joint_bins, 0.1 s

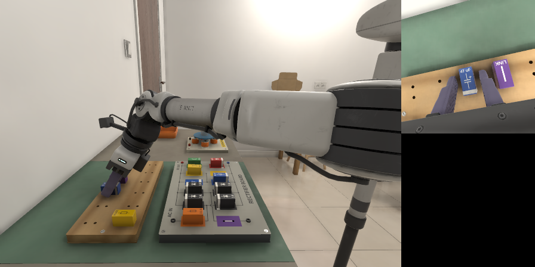R joints -45 102 94 95 104 66 -55, 888 -23 39, 51 0 -86, -1 -100 -1, 37. Torso joints 524. Base. Camera 690 415 307, -4 -96 -29, -100 3 1

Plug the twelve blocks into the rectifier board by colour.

128 128 128 128 128 128 128 0 128 128 128 128
